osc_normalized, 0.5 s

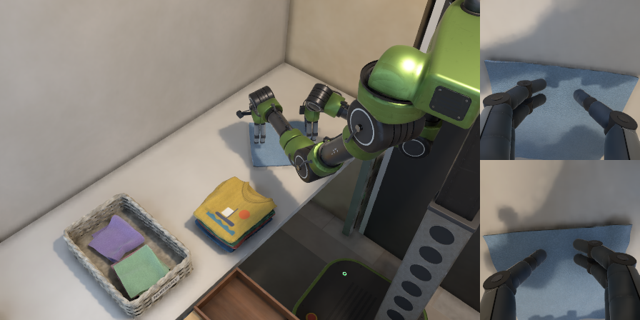R 471 -198 867, -2 3 -100, -69 73 3, 36, tips 0 -27 146, 12 26 147, -12 26 147. L 613 -66 866, -3 2 -100, 69 -73 -3, 37, tips 0 27 146, 12 -27 147, -12 -26 147. Base. Camera -140 978 2050, 44 -54 -72, -77 -64 1

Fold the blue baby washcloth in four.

[-0.004, 0.004, -0.106, -0.003, -0.007, 0.000, 0.43, 0.000, 0.000, 0.000, 0.000, 0.000, 0.000, 0.000, 0.000, 0.000, 0.006, 0.004, -0.102, 0.001, -0.010, 0.000, 0.42, 0.000, 0.000, 0.000, 0.000, 0.000, 0.000, 0.000, 0.000, 0.000, 0.000, 0.000, 0.000]
